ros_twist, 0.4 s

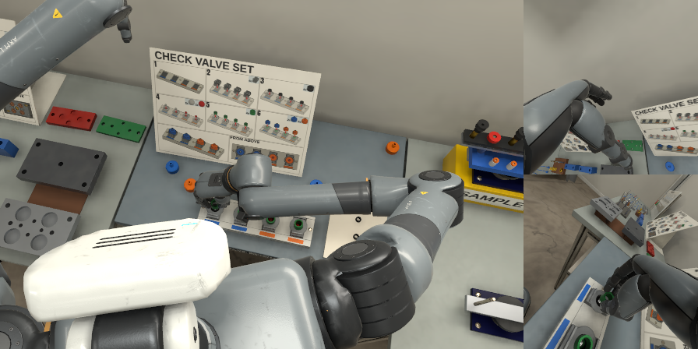R 407 -31 69, -1 0 -100, 42 91 0, 15, tips 17 29 124, 25 60 125, 6 61 124, -14 43 57. L 625 47 506, 0 0 -100, -100 0 0, 96, tips 17 13 122, 29 -106 123, 6 -107 125, -18 -107 121. Camera 24 -73 1032, 41 -9 -91, -21 -98 0

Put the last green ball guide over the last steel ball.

right_twist: {linear: {x: 0.001, y: 0.007, z: -0.034}, angular: {x: 0.00, y: 0.00, z: 0.00}}
right_gripper: {position: 0.000}
right_thumb: {thumb_x: 0.000, thumb_y: 0.000, thumb_z: 0.000}
right_index: {index_x: 0.000, index_y: 0.000, index_z: 0.000}
right_middle: {middle_x: 0.000, middle_y: 0.000, middle_z: 0.000}
right_ring: {ring_x: 0.000, ring_y: 0.000, ring_z: 0.000}
left_twist: {linear: {x: 0.000, y: 0.000, z: 0.000}, angular: {x: 0.00, y: 0.00, z: 0.00}}
left_gripper: {position: 0.096}
left_thumb: {thumb_x: 0.000, thumb_y: 0.000, thumb_z: 0.000}
left_index: {index_x: 0.000, index_y: 0.000, index_z: 0.000}
left_middle: {middle_x: 0.000, middle_y: 0.000, middle_z: 0.000}
left_ring: {ring_x: 0.000, ring_y: 0.000, ring_z: 0.000}
